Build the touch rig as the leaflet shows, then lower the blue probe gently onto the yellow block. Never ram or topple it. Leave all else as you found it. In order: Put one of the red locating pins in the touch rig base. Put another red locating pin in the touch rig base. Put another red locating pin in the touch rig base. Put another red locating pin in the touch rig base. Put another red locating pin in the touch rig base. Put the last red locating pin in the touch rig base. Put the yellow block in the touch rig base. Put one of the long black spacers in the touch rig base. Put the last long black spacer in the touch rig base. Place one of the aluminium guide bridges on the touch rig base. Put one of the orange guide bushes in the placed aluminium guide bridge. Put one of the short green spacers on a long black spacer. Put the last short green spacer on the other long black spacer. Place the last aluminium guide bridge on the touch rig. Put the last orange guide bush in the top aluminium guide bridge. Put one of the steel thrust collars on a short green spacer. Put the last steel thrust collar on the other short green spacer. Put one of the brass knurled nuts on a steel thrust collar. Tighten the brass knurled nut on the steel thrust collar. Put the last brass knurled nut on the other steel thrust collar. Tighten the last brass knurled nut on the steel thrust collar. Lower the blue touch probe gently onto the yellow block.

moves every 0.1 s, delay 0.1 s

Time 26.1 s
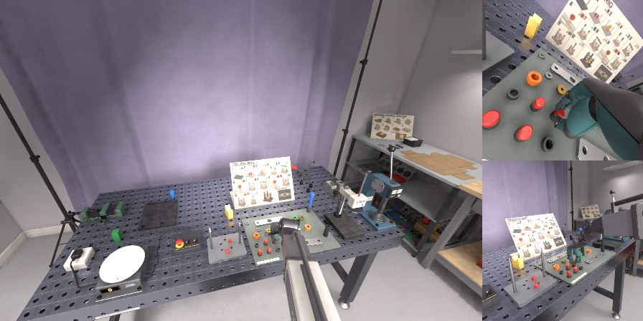C528 R542709424500600500491500600011t515535621i523560622m506561622r492530572l483531563e546654372

R500496501m500494498r500499496l501500496
R500492501r500499496
R499489501r500499496l500500498
R497487503r500500496l500500498
R489489508
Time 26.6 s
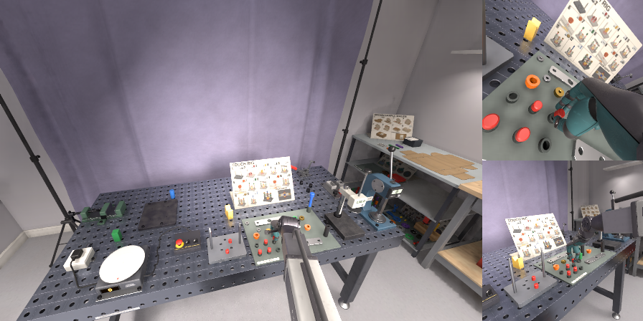C528 R541704424500600500491500600011t515535621i523560622m506561623r492528567l483530558e545650372

R480491514
R469490519r499500497
R461488521
R456487521
R452487520t500509497
